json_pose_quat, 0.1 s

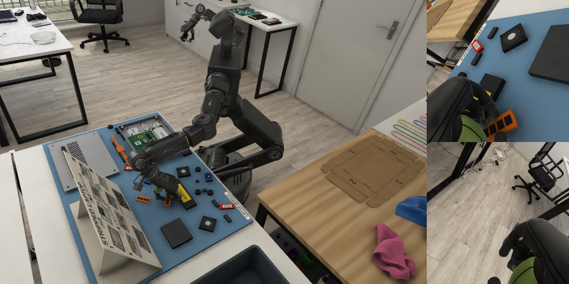R 303 -477 207, 0 0 -100, 76 64 0, 17, tips 17 24 107, 17 70 108, 7 43 74, -10 40 66, -21 39 59. L 166 741 26, 0 1 -100, 100 9 0, 10, tips 18 -29 107, 18 -64 108, 6 -44 69, -10 -40 61, -21 -40 55. Base. Camera -22 1467 954, 3 -77 -64, -99 -10 7
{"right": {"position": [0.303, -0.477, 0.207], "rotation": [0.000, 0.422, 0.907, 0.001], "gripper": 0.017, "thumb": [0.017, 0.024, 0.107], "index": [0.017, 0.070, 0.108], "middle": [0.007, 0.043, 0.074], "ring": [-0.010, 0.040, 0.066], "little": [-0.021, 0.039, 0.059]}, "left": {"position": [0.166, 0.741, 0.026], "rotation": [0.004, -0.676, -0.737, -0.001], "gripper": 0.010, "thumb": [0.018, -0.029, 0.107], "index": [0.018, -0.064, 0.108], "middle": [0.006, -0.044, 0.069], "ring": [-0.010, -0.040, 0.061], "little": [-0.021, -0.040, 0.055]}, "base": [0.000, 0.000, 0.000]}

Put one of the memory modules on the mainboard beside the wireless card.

{"right": {"position": [0.302, -0.477, 0.207], "gripper": 0.018, "index": [0.018, 0.069, 0.108], "ring": [-0.010, 0.040, 0.065]}, "left": {"position": [0.165, 0.741, 0.045], "gripper": 0.000, "thumb": [0.018, -0.032, 0.105], "index": [0.019, -0.059, 0.107], "middle": [0.006, -0.044, 0.067], "ring": [-0.010, -0.040, 0.060], "little": [-0.021, -0.040, 0.054]}}
